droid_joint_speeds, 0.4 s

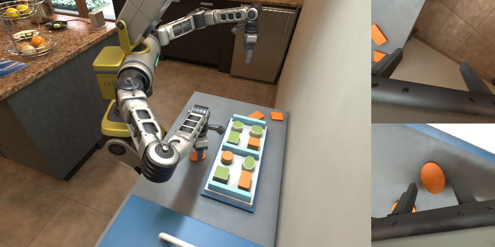R joints 82 66 -102 136 -106 79 58, 289 -226 37, -1 0 -100, 23 -97 0, 64. L joints 98 41 -82 71 92 -105 31, 535 276 231, 0 0 -100, 0 100 0, 110. Torso joints 355. Base. Camera 266 -842 767, -3 74 -68, 100 4 0

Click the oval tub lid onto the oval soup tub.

[-0.12, -0.03, -0.06, -0.06, -0.16, -0.11, 0.01, 0.78, 0.00, 0.00, 0.00, 0.00, 0.00, 0.00, 0.00, 0.00, 0.000, 0.000, 0.000, 0.000]
